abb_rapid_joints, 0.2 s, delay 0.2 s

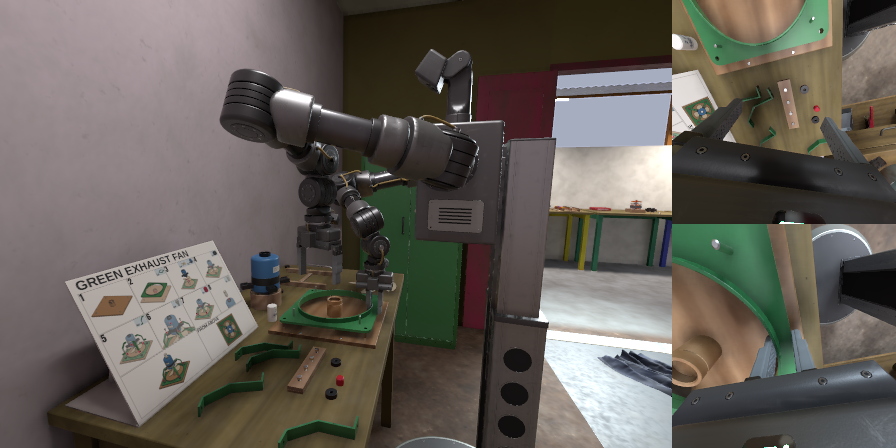R joints 81 -11 -122 118 -67 -21 123, 269 -9 46, -1 0 -100, -100 -8 1, 23. L joints 107 32 -114 141 -70 -1 -96, 363 219 216, -1 0 -100, -93 36 0, 110. Torso joints 790. Base. Camera 50 949 459, 34 -93 -14, -94 -34 0
T_ROB_R: MoveAbsJ [80.8,-11.5,-121.5,118.2,-66.9,-21.3,123.1], vmax, fine, tool0;
T_ROB_R: g_MoveTo 22.5;
T_ROB_L: MoveAbsJ [107.2,32.1,-113.5,140.6,-69.7,-1.1,-96.2], vmax, fine, tool0;
T_ROB_L: g_MoveTo 110.0;
Set_torso [789.9];
Set_base [0.0,0.0,0.0];

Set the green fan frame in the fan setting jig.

T_ROB_R: MoveAbsJ [80.1,-12.0,-122.6,118.1,-67.3,-23.9,123.4], vmax, fine, tool0;
T_ROB_R: g_MoveTo 0.1;
T_ROB_L: MoveAbsJ [107.2,32.1,-113.5,140.7,-69.7,-1.2,-96.1], vmax, fine, tool0;
Set_base [0.1,0.0,0.0];
